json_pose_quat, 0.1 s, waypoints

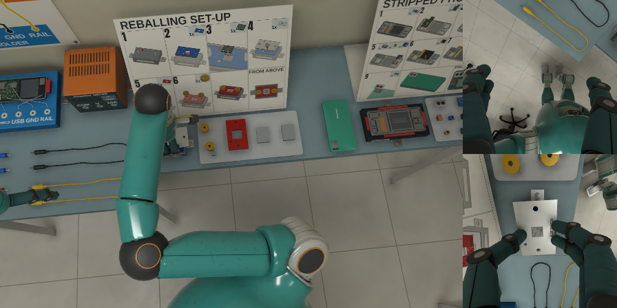R 507 -147 75, 0 0 -100, -89 46 0, 33, tips 0 -27 146, 12 24 147, -12 23 147. L 468 194 274, 0 0 -100, 0 -100 0, 126, tips 0 75 145, 12 -74 147, -12 -74 147. Base. Camera 162 -96 987, 23 -16 -96, -58 -81 0
{"right": {"position": [0.507, -0.147, 0.075], "rotation": [0.002, -0.522, 0.853, -0.001], "gripper": 0.033, "thumb": [0.000, -0.027, 0.146], "index": [0.012, 0.024, 0.147], "middle": [-0.012, 0.023, 0.147]}, "left": {"position": [0.468, 0.194, 0.274], "rotation": [0.000, 1.000, 0.000, 0.000], "gripper": 0.126, "thumb": [0.000, 0.075, 0.145], "index": [0.012, -0.074, 0.147], "middle": [-0.012, -0.074, 0.147]}, "base": [0.000, 0.000, 0.000]}

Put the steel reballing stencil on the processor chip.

{"right": {"position": [0.517, -0.133, 0.064], "rotation": [0.005, -0.500, 0.866, 0.000], "gripper": 0.018, "thumb": [0.000, -0.022, 0.145], "index": [0.012, 0.020, 0.146], "middle": [-0.012, 0.020, 0.146]}}
